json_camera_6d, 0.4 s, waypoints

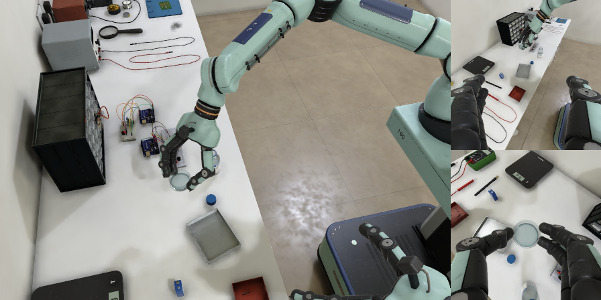R -113 67 969, -36 86 35, -79 -48 37, 47, tips 0 -35 176, 15 35 178, -15 34 178. L 193 198 641, -56 -12 82, 72 -56 41, 152, tips 0 92 177, 15 -91 178, -15 -91 178. Camera 962, 0 -63 -78
{"right": {"position": [-0.113, 0.067, 0.969], "rotation": [-0.490, 0.144, -0.860, -0.793, -0.484, 0.371], "gripper": 0.047, "thumb": [0.000, -0.035, 0.176], "index": [0.015, 0.035, 0.178], "middle": [-0.015, 0.034, 0.178]}, "left": {"position": [0.193, 0.198, 0.641], "rotation": [-0.412, -0.820, -0.398, 0.721, -0.560, 0.407], "gripper": 0.152, "thumb": [0.000, 0.092, 0.177], "index": [0.015, -0.091, 0.178], "middle": [-0.015, -0.091, 0.178]}}

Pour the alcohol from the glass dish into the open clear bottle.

{"right": {"position": [-0.078, -0.004, 1.027], "rotation": [-0.331, 0.324, -0.886, -0.908, -0.364, 0.207], "gripper": 0.032, "thumb": [0.000, -0.024, 0.173], "index": [0.015, 0.025, 0.176], "middle": [-0.015, 0.025, 0.176]}, "left": {"position": [0.193, 0.198, 0.641], "rotation": [-0.412, -0.820, -0.398, 0.721, -0.560, 0.408], "gripper": 0.152, "thumb": [0.000, 0.092, 0.177], "index": [0.015, -0.091, 0.178], "middle": [-0.015, -0.091, 0.178]}}
